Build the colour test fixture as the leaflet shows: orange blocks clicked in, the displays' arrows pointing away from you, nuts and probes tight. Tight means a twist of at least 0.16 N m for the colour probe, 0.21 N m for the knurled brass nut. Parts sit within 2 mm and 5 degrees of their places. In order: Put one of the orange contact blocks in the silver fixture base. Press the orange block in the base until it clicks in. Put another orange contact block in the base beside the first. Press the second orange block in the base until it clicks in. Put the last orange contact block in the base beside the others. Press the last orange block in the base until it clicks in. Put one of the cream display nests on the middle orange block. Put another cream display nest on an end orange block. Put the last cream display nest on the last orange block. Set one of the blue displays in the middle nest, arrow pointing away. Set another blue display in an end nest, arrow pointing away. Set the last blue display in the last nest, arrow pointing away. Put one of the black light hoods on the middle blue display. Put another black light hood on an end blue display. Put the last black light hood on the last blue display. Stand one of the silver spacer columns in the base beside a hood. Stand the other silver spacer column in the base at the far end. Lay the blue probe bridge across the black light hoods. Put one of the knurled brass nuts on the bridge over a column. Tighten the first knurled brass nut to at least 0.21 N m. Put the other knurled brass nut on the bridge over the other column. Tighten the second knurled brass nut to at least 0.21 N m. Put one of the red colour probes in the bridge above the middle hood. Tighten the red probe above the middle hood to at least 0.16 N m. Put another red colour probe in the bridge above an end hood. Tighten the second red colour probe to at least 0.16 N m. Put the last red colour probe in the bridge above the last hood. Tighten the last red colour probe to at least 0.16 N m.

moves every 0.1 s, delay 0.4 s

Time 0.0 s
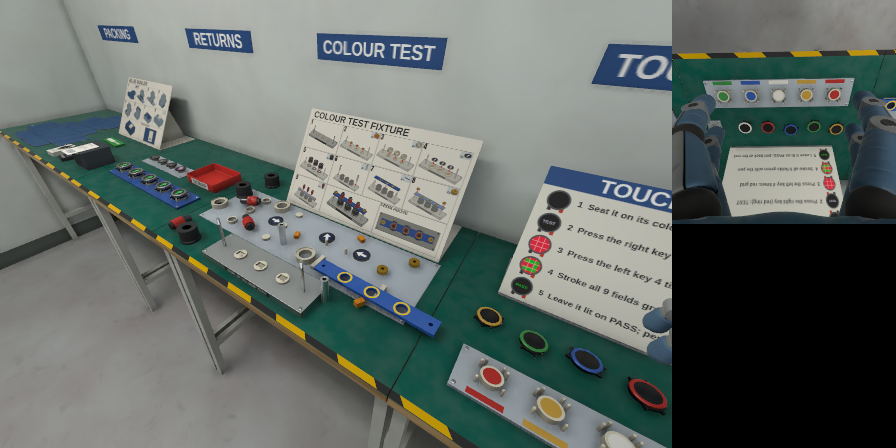C534 R590555280500600500419500558126t518426647i518574647m482574647r482426647e543468202 E535535

hold
B500502500
B500508500
B500516500
B500524500
B500531499
B501538499
B501545499
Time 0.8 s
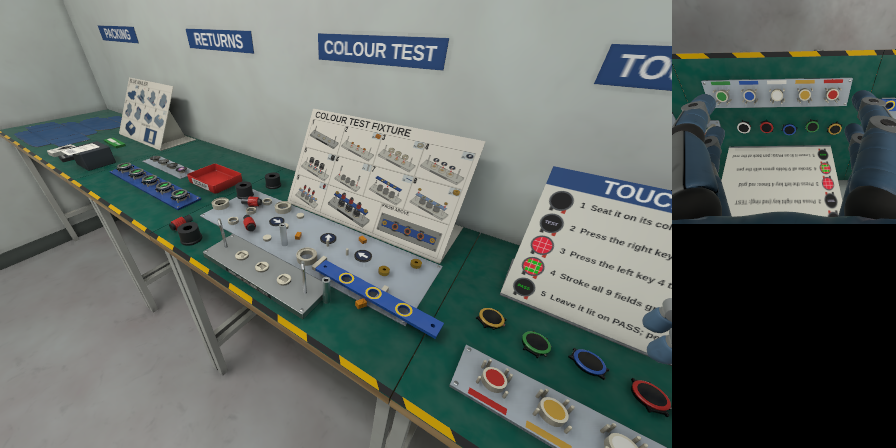C534 R590555280500600500419500558126t518426647i518574647m482574647r482426647e543468202 E535535

B500551499
B500556499
B500560499
B500564499
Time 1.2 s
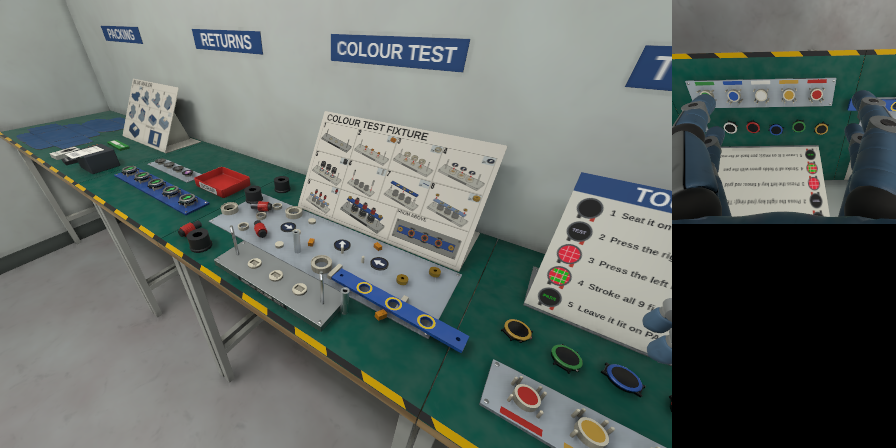C534 R590555280500600500419500558126t518426647i518574647m482574647r482426647e545468200 E535535

B500567499
B500569499
B500570499
B500571498
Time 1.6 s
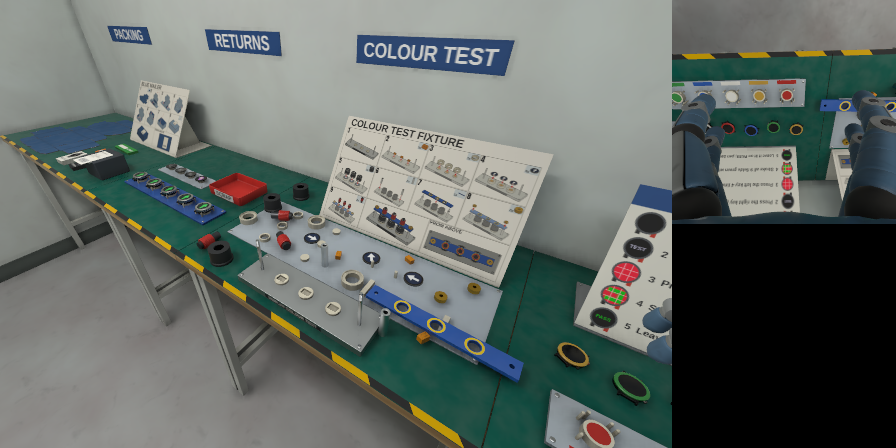C534 R590555280500600500419500558126t518426647i518574647m482574647r482426647e546468200 E535535

B500571498
B500569499
B500567499
B500564499
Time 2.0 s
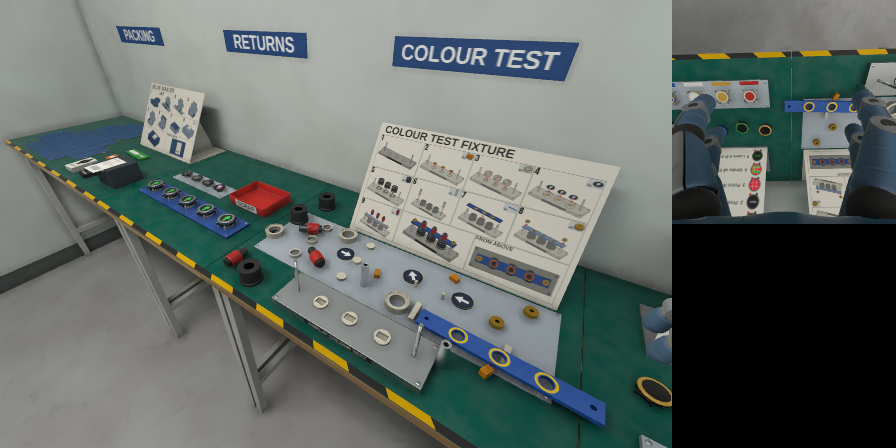C534 R590555280500600500419500558126t518426647i518574647m482574647r482426647e546468199 E535535

B500560499
B499555499
B499550499
B500544499
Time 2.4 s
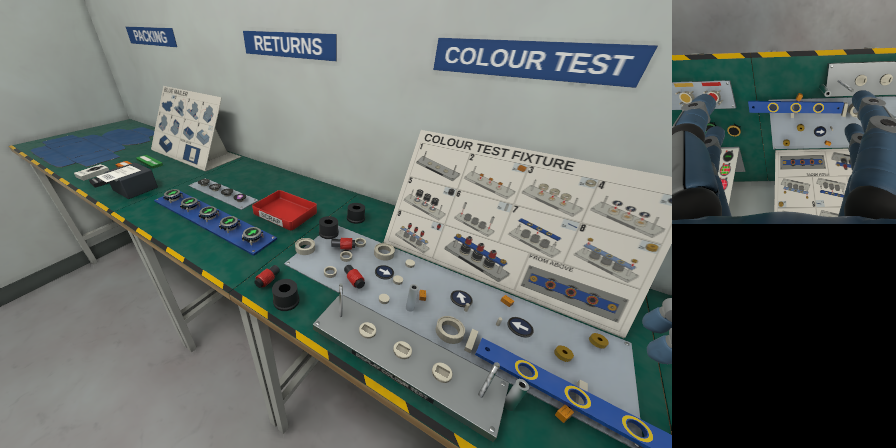C534 R590555280500600500419500558126t518426647i518574647m482574647r482426647e543468202 E535535

B500538499
B500531499
B500523500
B500515500
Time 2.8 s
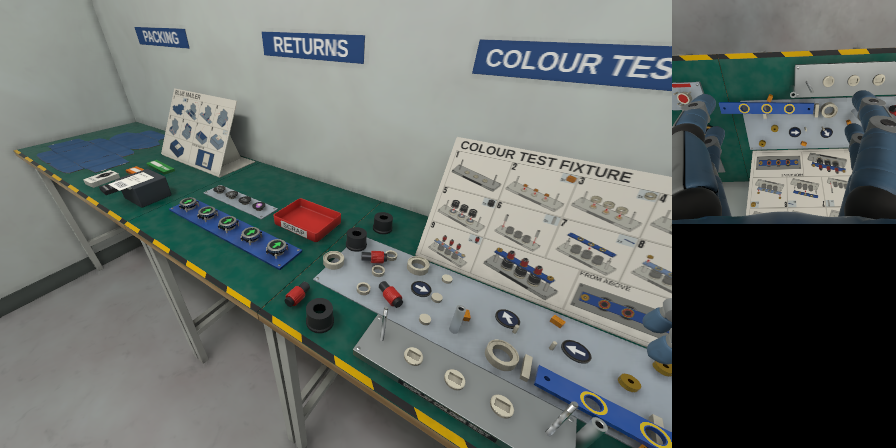C535 R590555280500600500419500558126t518426647i518574647m482574647r482426647e545468200 E535535

B500508500
hold
hold
hold
